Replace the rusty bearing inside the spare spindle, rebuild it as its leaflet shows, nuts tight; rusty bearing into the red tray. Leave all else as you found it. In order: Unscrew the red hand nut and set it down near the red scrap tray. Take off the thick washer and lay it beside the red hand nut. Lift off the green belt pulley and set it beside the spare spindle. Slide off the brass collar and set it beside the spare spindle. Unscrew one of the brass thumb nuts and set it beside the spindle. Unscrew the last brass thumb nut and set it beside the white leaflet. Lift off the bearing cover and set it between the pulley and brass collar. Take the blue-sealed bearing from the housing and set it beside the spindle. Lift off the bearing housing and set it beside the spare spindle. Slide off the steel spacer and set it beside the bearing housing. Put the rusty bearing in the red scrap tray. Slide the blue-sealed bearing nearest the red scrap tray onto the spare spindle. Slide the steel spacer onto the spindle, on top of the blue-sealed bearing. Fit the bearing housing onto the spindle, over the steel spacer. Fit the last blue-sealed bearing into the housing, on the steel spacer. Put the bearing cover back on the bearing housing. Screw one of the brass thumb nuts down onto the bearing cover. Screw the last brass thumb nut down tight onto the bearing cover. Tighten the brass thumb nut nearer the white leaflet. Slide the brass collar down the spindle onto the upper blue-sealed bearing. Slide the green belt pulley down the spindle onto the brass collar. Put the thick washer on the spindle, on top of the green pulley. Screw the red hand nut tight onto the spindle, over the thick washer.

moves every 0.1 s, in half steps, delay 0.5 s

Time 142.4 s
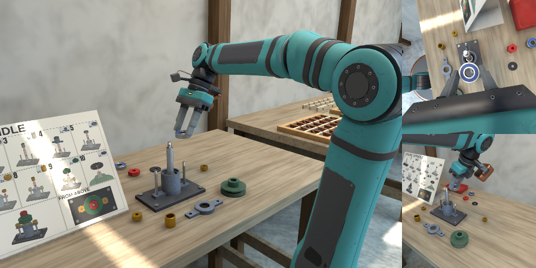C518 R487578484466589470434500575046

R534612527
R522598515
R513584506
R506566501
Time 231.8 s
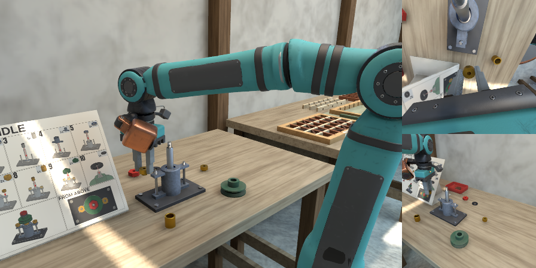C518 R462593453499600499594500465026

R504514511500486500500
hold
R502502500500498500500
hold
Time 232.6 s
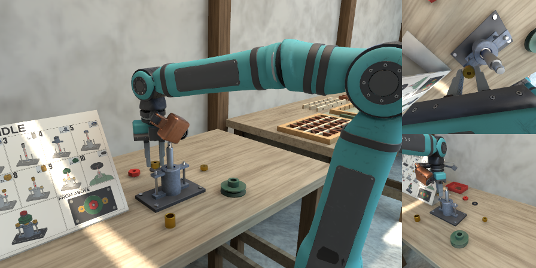C518 R466595466500600500597500523026

R500506498
R500514498
R500520498
R500522498
hold
R500510500
hold
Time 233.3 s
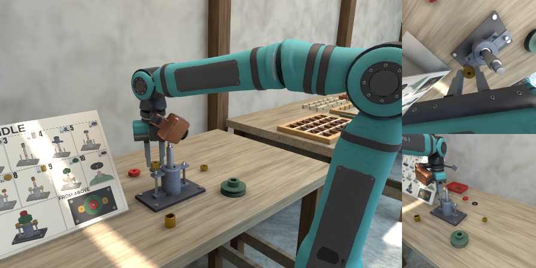C518 R467595466500600500597500523026

hold
R500504500500546500500
R500504500500592500500
R500504500500632500500
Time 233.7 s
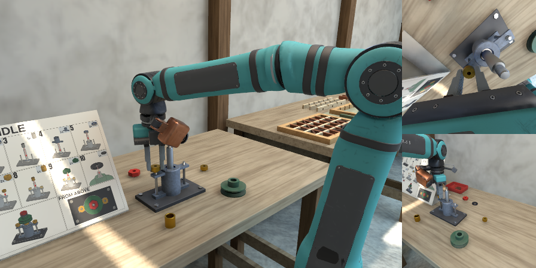C518 R467598466500600500597500523027

R500504500500650502500
R500502500500656502500
R500502500501658502500
R502502499500658500500
R502502499500658500500
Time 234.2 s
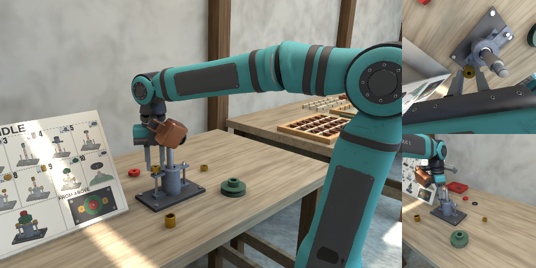C518 R467598466501600500600499507026

R501502498500658500500
R501502498502658501500
R500502498502658500500
R500500498500658500500
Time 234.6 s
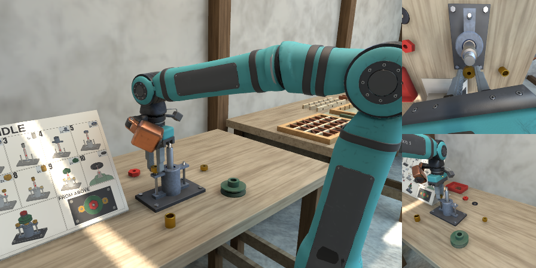C518 R467599466500600500576500435026

R500500500500658500500
R500500500500658500500
R500500500502658499500
R501500499501658499500
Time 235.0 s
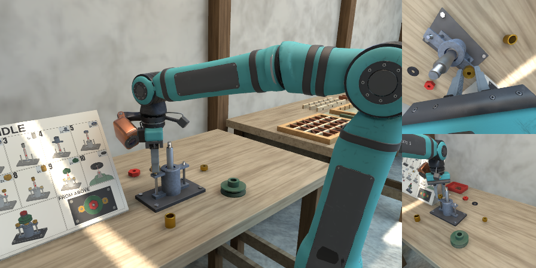C518 R467599466500600500503500400026

R501500498501658498500
R501500498502658501500
R500500498500656500500
R500500498500656500500
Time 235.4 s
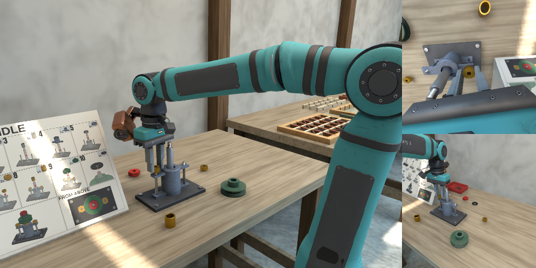C518 R467599466500600499429500430026

R500500500499658498500
R500500500499658498500
R500500500500654500500
R501500498500616500500
